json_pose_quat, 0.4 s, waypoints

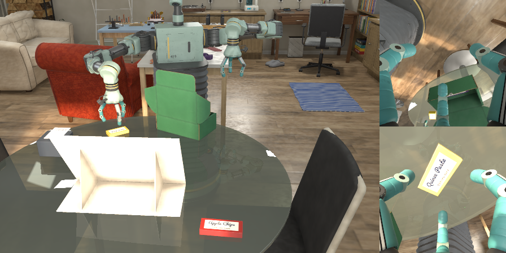R 561 -379 74, 0 0 -100, -93 -38 0, 92, tips 0 -54 146, 47 27 146, -46 27 146. L 378 240 214, 2 -1 -100, 58 81 0, 89, tips 0 53 147, 45 -26 147, -45 -26 147. Base. Camera 2217 -243 762, -90 12 -41, 14 99 -2
{"right": {"position": [0.561, -0.379, 0.074], "rotation": [0.001, 0.831, -0.557, 0.000], "gripper": 0.092, "thumb": [0.000, -0.054, 0.146], "index": [0.047, 0.027, 0.146], "middle": [-0.046, 0.027, 0.146]}, "left": {"position": [0.378, 0.240, 0.214], "rotation": [0.009, 0.306, 0.952, -0.002], "gripper": 0.089, "thumb": [0.000, 0.053, 0.147], "index": [0.045, -0.026, 0.147], "middle": [-0.045, -0.026, 0.147]}, "base": [0.000, 0.000, 0.000]}

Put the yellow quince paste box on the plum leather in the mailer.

{"right": {"position": [0.560, -0.381, 0.017], "rotation": [0.001, 0.833, -0.554, 0.000], "middle": [-0.047, 0.027, 0.146]}, "left": {"rotation": [0.010, 0.306, 0.952, -0.002], "gripper": 0.090, "index": [0.046, -0.027, 0.147]}}
